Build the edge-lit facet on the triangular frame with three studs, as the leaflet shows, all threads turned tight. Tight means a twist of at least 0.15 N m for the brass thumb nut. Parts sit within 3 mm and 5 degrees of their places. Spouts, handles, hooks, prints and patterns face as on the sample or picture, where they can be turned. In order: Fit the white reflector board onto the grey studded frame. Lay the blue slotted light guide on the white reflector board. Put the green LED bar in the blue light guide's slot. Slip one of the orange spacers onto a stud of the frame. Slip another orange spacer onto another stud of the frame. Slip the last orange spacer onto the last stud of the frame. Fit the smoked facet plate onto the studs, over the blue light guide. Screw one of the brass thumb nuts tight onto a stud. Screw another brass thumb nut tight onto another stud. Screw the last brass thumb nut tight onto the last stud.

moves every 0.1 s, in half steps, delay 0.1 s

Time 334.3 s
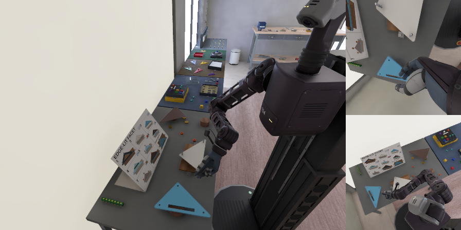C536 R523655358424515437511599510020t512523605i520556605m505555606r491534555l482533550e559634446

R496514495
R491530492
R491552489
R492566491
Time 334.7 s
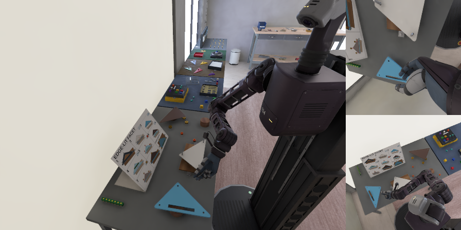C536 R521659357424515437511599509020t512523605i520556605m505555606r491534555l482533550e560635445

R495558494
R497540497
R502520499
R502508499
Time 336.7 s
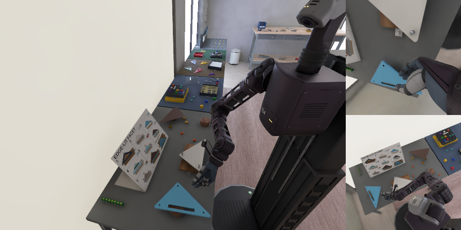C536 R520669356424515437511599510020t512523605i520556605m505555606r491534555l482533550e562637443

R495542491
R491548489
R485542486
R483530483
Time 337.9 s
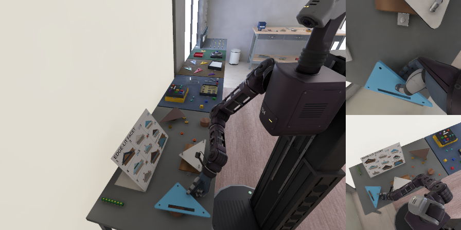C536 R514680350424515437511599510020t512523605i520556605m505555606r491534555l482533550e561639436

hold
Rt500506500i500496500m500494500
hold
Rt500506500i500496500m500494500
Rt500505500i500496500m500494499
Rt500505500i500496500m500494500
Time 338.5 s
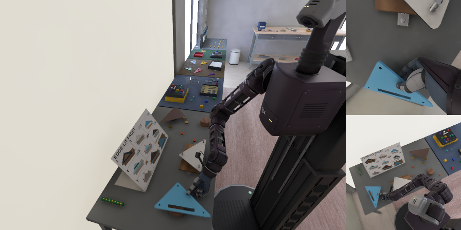C536 R514680350424515437511599510009t512529605i520551605m505549606r491534555l482533550e561639436

Rt500505500i500496500m500495500
Rt500500499i500495500m500500499
Rt500500499i500495500
hold
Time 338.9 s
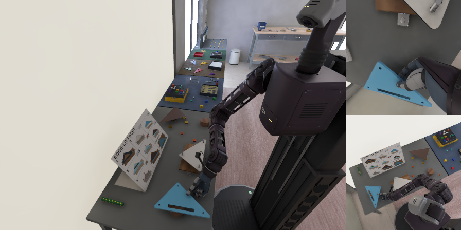C536 R514680350424515437511599510004t512530605i520547606m505547606r491534555l482533550e561639436

Rt501516495i499495498m500492497
Rt504532485i497488494m499485493r500500498l500500498
Rt507542473i495481489m498479488l501500498
R502496499498500501500t507541472i495480488m498478486r500500498
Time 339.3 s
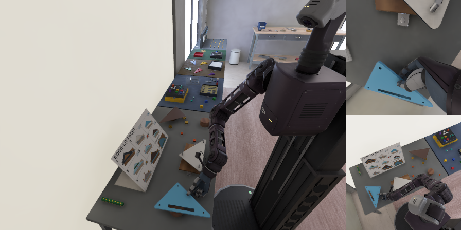C536 R514680350424515437511599510000t513533604i520546605m506546605r491534554l482533549e561639436

R502482499t507540473r500500498l501501498
R500462500497500503500r500500498
R500434500497500505500r500500498l500500498
R500416500497498505500t507541472r500500498l500500498e482484513
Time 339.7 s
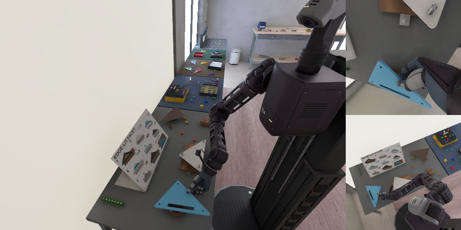C536 R514674350424513436510599508000t513533604i520545605m505544605r491534551l482534547e560638437

R500406500497496505500
R498416501497490505500i495481490r500501498l500500498
R494442505495476504500
R490470506497466503500
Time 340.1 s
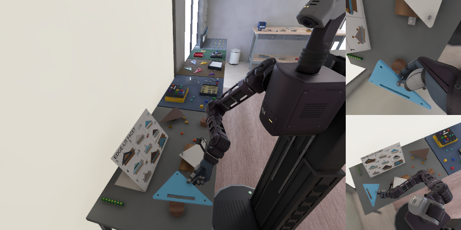C536 R513657350427509432507600507000t513533605i520545605m505544605r492534549l482534544e555634440

R488490508498460501500i495481489r500501498l500501499
R488500508500460500500
R489502509500460500500
R490502506500460500500
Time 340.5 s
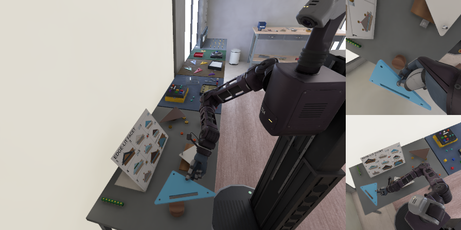C536 R512654351448509415504600507000t513533605i520545605m505544605r492535547l482535543e549624448

R490500506498458501500e449414518
R488500505498458501500e435388504
R490502506500460500500e425362481
R490502504502460499500e419338441
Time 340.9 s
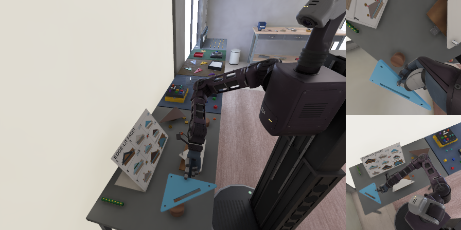C536 R510654352474507404502600507000t513533605i520545605m505544605r492535547l482535543e539608452

R487502506500460500500e426328397
R481500509501462502500e447354384
R484498509501460502500e475416413
R490500506502458499500e490470453
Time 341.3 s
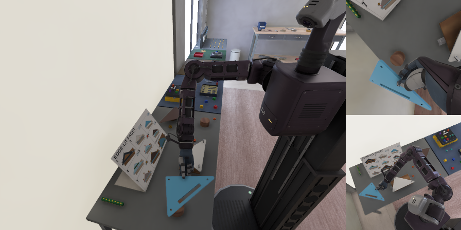C536 R508654353501507400499600507000t513533605i520545605m505544605r492535547l482535543e525578436

R492502507502458499500e493496471
R490504506502460499500t506540473r500501499
R490504504500460500500
R490502501500460500500
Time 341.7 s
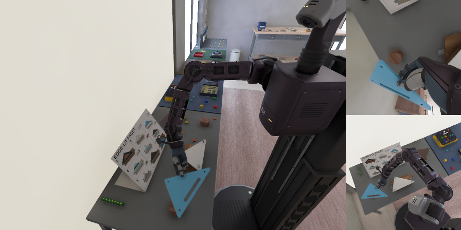C536 R506654355529508405498600507000t513533605i520545605m505544605r492536547l482535543e524575427

R491502502500462500500e501534486
R491500502500466500500e501536486
R493500504498474501500e501528486
R497500500498484501500e501516489
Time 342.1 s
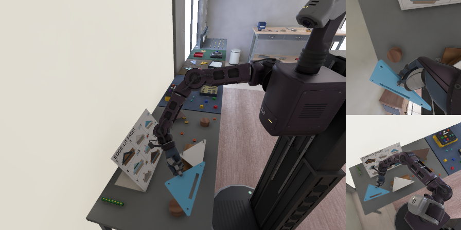C536 R505654356553508415496600507000t513533605i520545605m505544605r492536547l482535543e524582423

hold
R502502499500498500500
hold
hold
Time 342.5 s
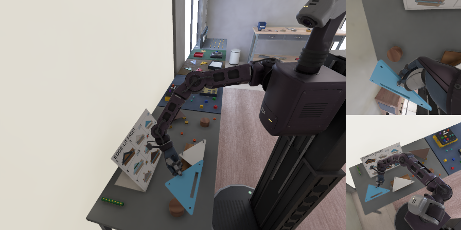C536 R504654356557508418495600506000t513533605i520545605m505544605r492536547l482535543e524585421

Rt505540472i495482490m498479485
B499496500
B496486500
B493473500
R504498507 B491462500
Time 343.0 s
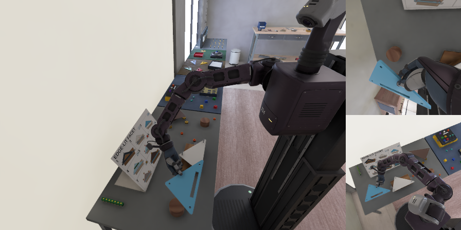C536 R505654358557508418495600507000t513533604i521545605m505544605r492536547l482535543e525585423

B488453500
B486447500
B486443500
B486442500
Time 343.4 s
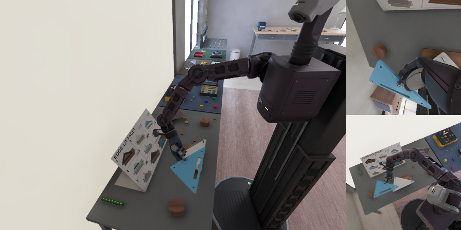C536 R510654378557508418495600506000t513533604i521545605m505544605r492536547l482535543e530584443

B486445500
B487450500
B490458500
B492468500
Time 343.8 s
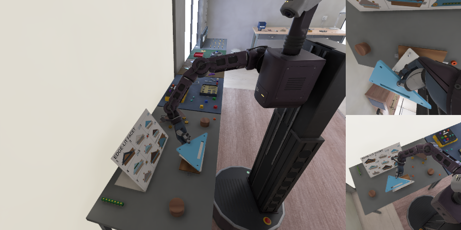C536 R517654403557508418495600506000t513533604i521545605m505544605r492536547l482535543e537585467

B495480500
B498492500
hold
hold
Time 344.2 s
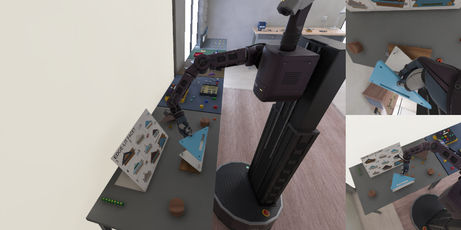C536 R520654413557508418495600506000t513533604i521545605m505544605r492536547l482535543e539585477

hold
hold
hold
hold
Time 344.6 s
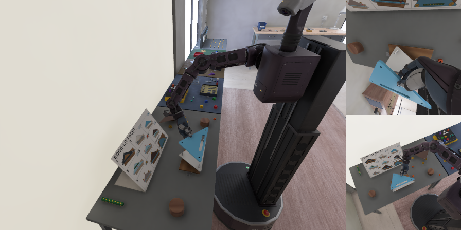C536 R520654412557508418495600506000t513533604i521545605m505544605r492536547l482535543e539585477

hold
R504514502
R507526505e504520510
R507532505e505530512
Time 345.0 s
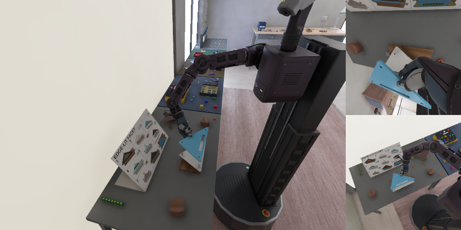C536 R520655412557508418495600506000t513533604i521545605m505544605r492536547l482535543e539585477

R504530502e505526506
Re503514503
R500508497
R502502499
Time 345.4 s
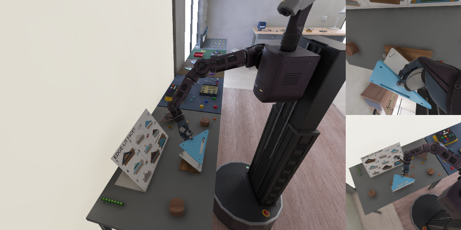C536 R521660413557508418496600506000t513533604i521545605m505544605r492536547l482535543e541591478

hold
hold
Rt505540473m497478484
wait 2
R499510498496498498500
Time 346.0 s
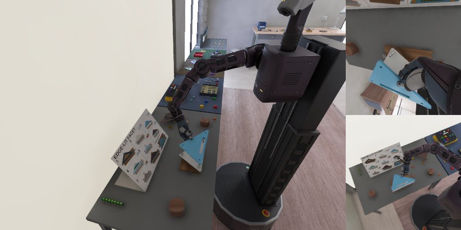C536 R521660413557508418495600506000t513533604i521545605m506544605r492536547l482535543e541591478

R496522498490496498500
R496534498486496496500
R496540498485496495500e526578469
R499536498489496496500e528568468
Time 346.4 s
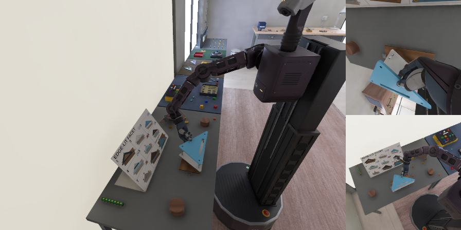C536 R520664413559502419497600501000t513533604i521545605m506544605r492536547l482535543e543598476

R500528500e520542474
R500516500e509516486
Re503502497
hold
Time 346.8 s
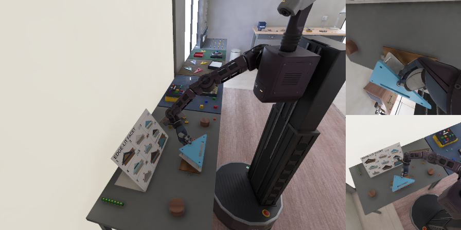C536 R520669413560497420498600496000t513533604i521545605m506544605r492536547l482535543e547609470

hold
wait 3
R500504497
R502508499503502500500
R502512499
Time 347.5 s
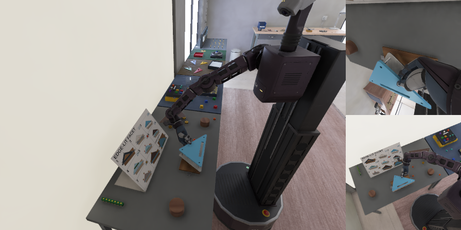C536 R520669414560498420498600496000t513533604i521545605m506544605r492536547l482535543e547610470

R500512500503500503500
R500512497
R499508498501500502500
R499504498
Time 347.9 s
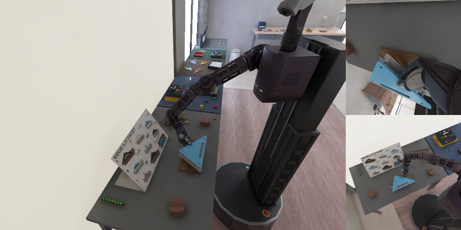C536 R520671414560500420497600498000t513533604i521545605m506544605r492536547l482535543e548610469

hold
R500502497
R502502496
R503502497
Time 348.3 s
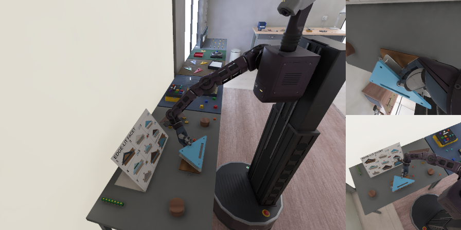C536 R520671413559500420497600498000t513533604i521545605m506544605r492536547l482535543e548611469

R500502500t506540473i495482490m497478483
R498504501504500502500
R499504498508500506500e490482522
R500504500514500509500
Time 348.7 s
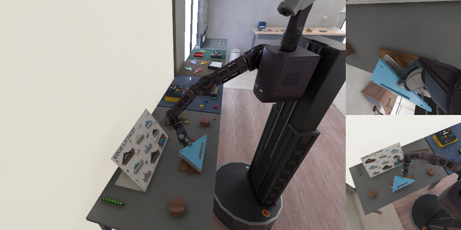C536 R520672414559502420496600500000t513533604i519545605m505544604r492536547l482535543e548610469

R500502500516502512500e482466540
R500504500517502514500
R502504499517500514500e490472528
R502504499516500512500
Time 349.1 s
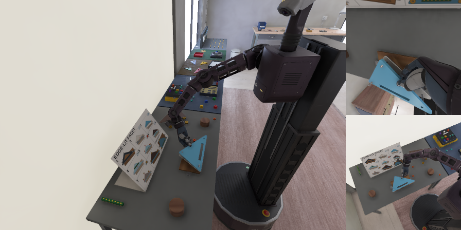C536 R520673413558516420488599511000t513533604i519545605m505544604r492536547l482535543e545605476

R502504499516500512500e492476518
R502504499519500513500
R502502499519502513500e492476512
R502502499518502511500t505539474m497477482
